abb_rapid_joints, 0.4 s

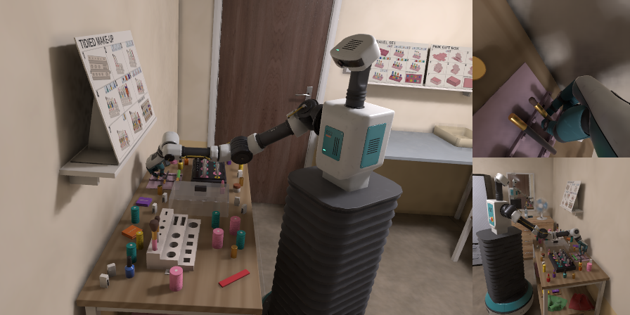R joints 43 34 48 1 -68 0, 503 -638 31, -37 -28 -89, 86 -46 -21, 0, tips 15 38 125, 16 57 126, 6 44 70, -10 40 62, -21 40 56. Torso joints 312. Base. Camera 958 749 751, -49 -78 -39, -86 51 8
MoveAbsJ [42.5,33.7,47.7,0.8,-68.1,0.0], vmax, fine, tool0;
g_MoveTo 0.0;
Set_thumb [14.9,37.6,124.5];
Set_index [16.2,56.8,125.8];
Set_middle [6.0,43.7,69.8];
Set_ring [-9.9,40.4,61.6];
Set_little [-20.9,39.5,55.6];
Set_torso [312.3];
Set_base [0.0,0.0,0.0];

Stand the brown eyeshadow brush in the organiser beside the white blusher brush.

MoveAbsJ [43.0,34.5,50.3,1.4,-71.0,-0.6], vmax, fine, tool0;
Set_thumb [15.8,44.5,122.4];
Set_index [17.0,50.1,123.6];
Set_middle [6.0,43.7,66.9];
Set_ring [-9.9,41.4,59.1];
Set_little [-20.9,40.8,53.1];
